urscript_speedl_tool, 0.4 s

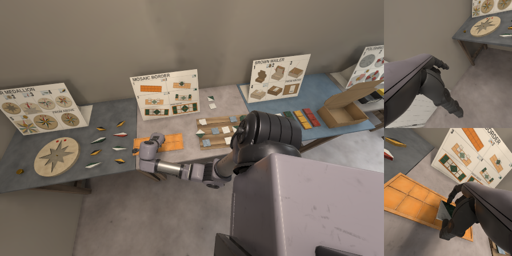R -212 786 318, 1 100 0, 1 0 100, 26, tips 15 19 109, 23 75 110, 5 45 64, -12 43 57, -28 40 52. L -448 559 -246, 0 100 0, 98 0 -20, 72, tips 15 12 123, 26 -105 125, 5 -44 74, -11 -40 66, -27 -38 60. Base. Head -78 61. Camera 848, 0 88 48, 100 0 0

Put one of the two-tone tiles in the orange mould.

speedl(in_tool([0.072, -0.007, 0.067, 0.00, 0.01, -0.02]), a=5) # right
rq_move(226) # right
set_thumb([0.000, 0.000, 0.000]) # right
set_index([0.000, 0.000, 0.000]) # right
set_middle([0.000, 0.000, 0.000]) # right
set_ring([0.000, 0.000, 0.000]) # right
set_little([0.000, 0.000, 0.000]) # right
speedl(in_tool([0.000, 0.000, 0.000, 0.00, 0.00, 0.00]), a=5) # left
rq_move(65) # left
set_thumb([0.000, 0.000, 0.000]) # left
set_index([0.000, 0.000, 0.000]) # left
set_middle([0.000, 0.000, 0.000]) # left
set_ring([0.000, 0.000, 0.000]) # left
set_little([0.000, 0.000, 0.000]) # left
set_base([0.000, 0.000, 0.000])
set_head([0.00, 0.00])
